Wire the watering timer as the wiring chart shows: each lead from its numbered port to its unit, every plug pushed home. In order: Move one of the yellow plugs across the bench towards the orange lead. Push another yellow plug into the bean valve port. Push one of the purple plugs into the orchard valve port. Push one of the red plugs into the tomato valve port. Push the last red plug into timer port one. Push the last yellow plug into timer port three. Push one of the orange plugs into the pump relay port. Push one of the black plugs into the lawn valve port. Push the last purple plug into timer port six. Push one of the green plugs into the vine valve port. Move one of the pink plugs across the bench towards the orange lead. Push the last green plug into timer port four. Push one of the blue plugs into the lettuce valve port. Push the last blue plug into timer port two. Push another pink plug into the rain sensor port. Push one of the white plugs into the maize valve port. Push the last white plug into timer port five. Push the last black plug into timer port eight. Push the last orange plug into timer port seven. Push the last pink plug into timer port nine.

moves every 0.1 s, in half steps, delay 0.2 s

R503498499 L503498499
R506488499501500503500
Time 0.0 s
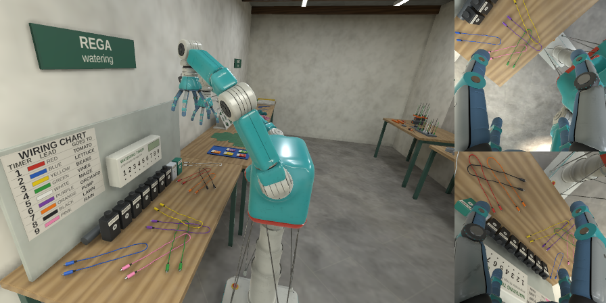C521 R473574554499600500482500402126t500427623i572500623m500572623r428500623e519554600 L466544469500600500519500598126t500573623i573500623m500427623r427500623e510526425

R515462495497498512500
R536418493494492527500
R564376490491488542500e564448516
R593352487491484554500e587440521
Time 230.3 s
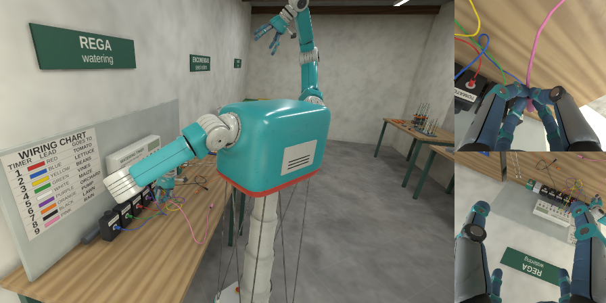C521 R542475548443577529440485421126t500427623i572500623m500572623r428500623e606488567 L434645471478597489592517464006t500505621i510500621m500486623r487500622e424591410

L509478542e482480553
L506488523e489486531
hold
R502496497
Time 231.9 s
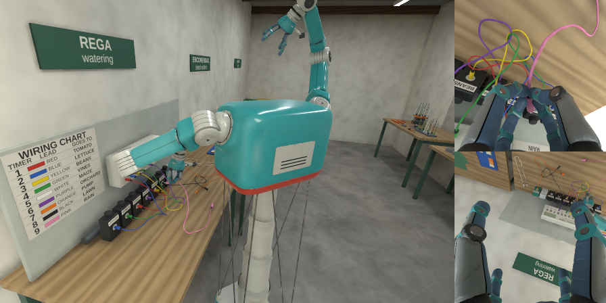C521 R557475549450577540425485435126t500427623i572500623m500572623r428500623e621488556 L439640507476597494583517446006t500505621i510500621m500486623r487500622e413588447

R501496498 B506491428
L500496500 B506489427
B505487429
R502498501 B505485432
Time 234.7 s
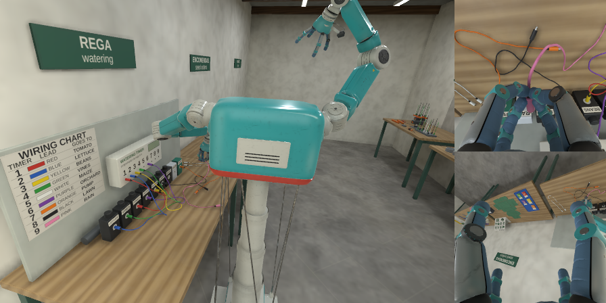C521 R596474538480577561402485487126t500427623i572500623m500572623r428500623e654488506 L464645576477597507542517411006t500505621i510500621m500486623r487500623e416585534

L434592553500488500500
L434590553500490500500t500485489i477500483m500529480r527500481
L429580547502492501500t500483487i474500480m500532476r530500477
L423564541t500482487i473500479m500533475r531500476
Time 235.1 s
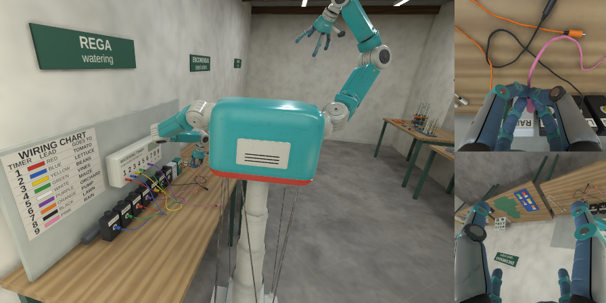C521 R596475538480577561402485488126t500427623i572500623m500572623r428500623e654488506 L448666588476597505550516415006t500505621i509500621m500486623r487500623e418590532

L423544533503498499500
L430528526
L445516519t500482486
R501498498 L459508511t500487491i480500486m500527482r524500483e499494504
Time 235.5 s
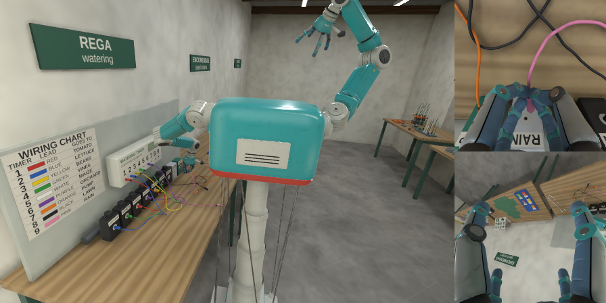C521 R596474538480577561402485488126t500427623i572500623m500572623r428500623e654488506 L434675594477597505551517416005t500505621i509500621m500486623r487500623e419592532

L478502505t500488492i481500488m500525484r523500485e499494504
Le499496502
hold
hold
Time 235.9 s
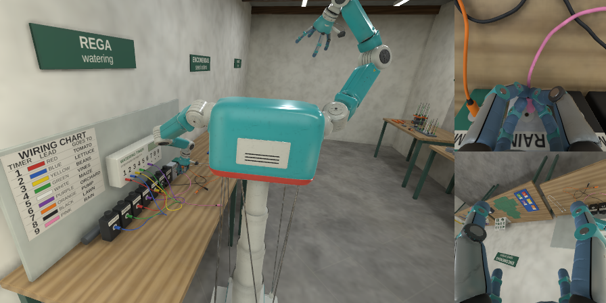C521 R596475538480577561402485487126t500427623i572500623m500572623r428500623e654488506 L428677596477597506551517416006t500505621i509500621m500486623r487500623e419591533

L496494507497502491500
L491492513496502481500
L488492511497502483500
L485496505
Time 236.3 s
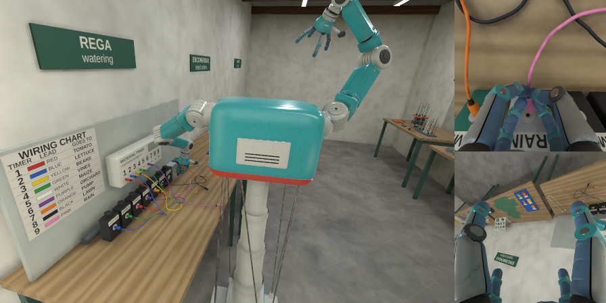C521 R596475538480577561402485488126t500427623i572500623m500572623r428500623e654488506 L427676597483599504551512415006t500505621i509500621m500486623r487500623e419591533

L486496503
L487496501
L484496502t500487491i479500486m500527483r525500484
L482496502t500485489i477500483m500529480r527500481
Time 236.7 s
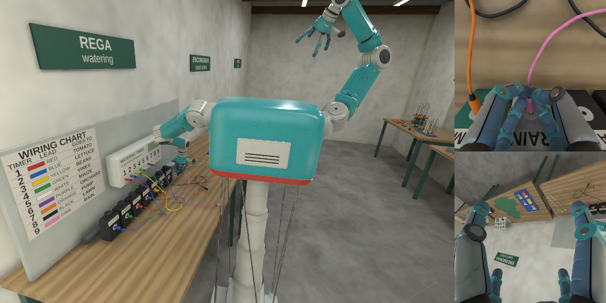C521 R596475538480577561402485488126t500427623i572500623m500572623r428500623e654488506 L425676598487599503551510415006t500505621i509500621m500486623r487500623e419591534

L479496503t500483487i474500480m500532476r530500477
L478496505t500482486i473500479m500533475r531500476
L478496505
hold
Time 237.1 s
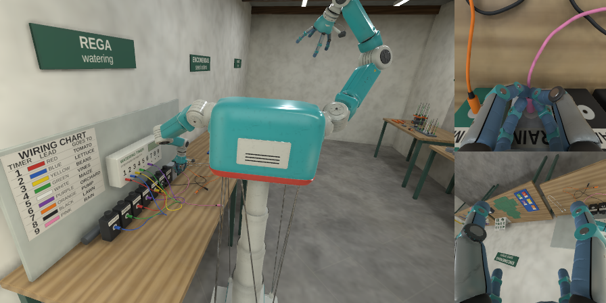C521 R597475538480577561402485488126t500427623i572500623m500572623r428500623e654488506 L424676598488599503551509415005t500505621i509500621m500486623r487500623e420591534

L490496501
L498496499
L501496498
L504496498i473500479
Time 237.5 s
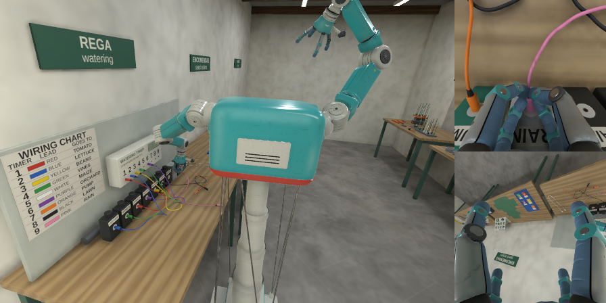C521 R596475538480577561402485488126t500427623i572500623m500572623r428500623e654488506 L424676599487599503551510415005t500505621i509500621m500486623r487500623e419591534

Lt500487491i480500486m500527482r525500483
Lt500488492i481500488m500525484r523500485
Lt500486490i478500485m500528481r526500482
Lt500484488i475500482m500531478r529500479
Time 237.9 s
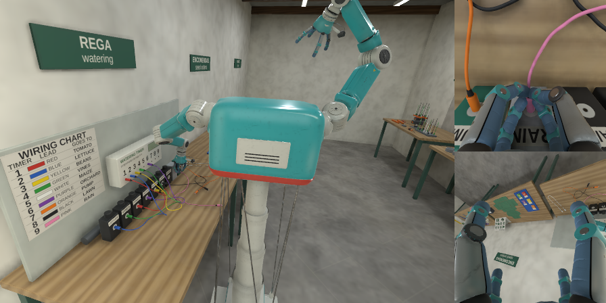C521 R596475538480577561402485488126t500427623i572500623m500572623r428500623e654488506 L424676599486599503551510415006t500505621i509500621m500486623r487500623e419591534

Lt500483488i475500481m500531477r529500478
Lt500492493i484500488m500522485r520500485
Lt500511500i505500499m500501496r499500496
Lt500524502i520500502m500485500r483500500
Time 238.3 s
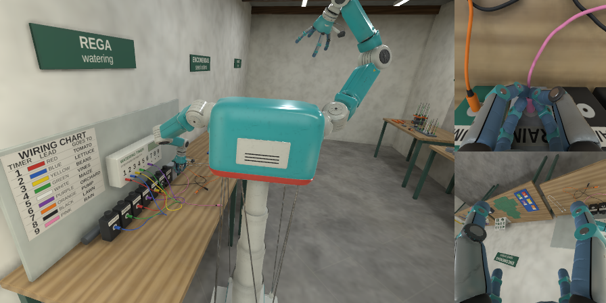C521 R596475538480577561402485488126t500427623i572500623m500572623r428500623e654488506 L424676599486599503551510415006t500505621i509500621m500486623r487500623e419591534

Lt500525503i523500503m500482501r481500501
Lt500518502m500482502r482500502
L496496499t500507501i509500501r491500501
Lm500492500r495500500
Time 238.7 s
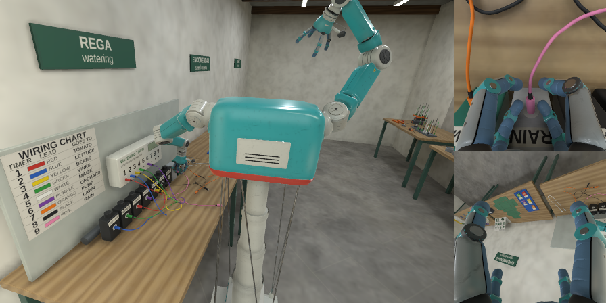C521 R596475538480577561402485488126t500427623i572500623m500572623r428500623e654488506 L425676598486599503551510415044t500529623i529500623m500472623r472500623e419591534

Lr496500500
L494494498
L496490499m500499500r496500501
L498474496
